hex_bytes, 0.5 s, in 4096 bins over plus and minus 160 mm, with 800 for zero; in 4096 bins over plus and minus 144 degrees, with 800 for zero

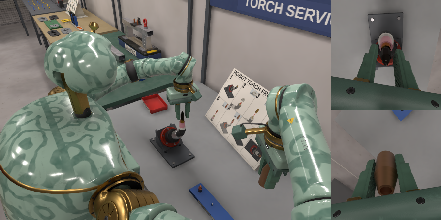R 229 466 366, 0 100 1, -5 -1 100, 29. L 51 552 732, 0 100 0, -96 0 -27, 25. Base. Camera 1626, -2 58 81, 100 3 0

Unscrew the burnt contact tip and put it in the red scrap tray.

800800800800800800D4C7FB8077F88008038A0FFF800800800
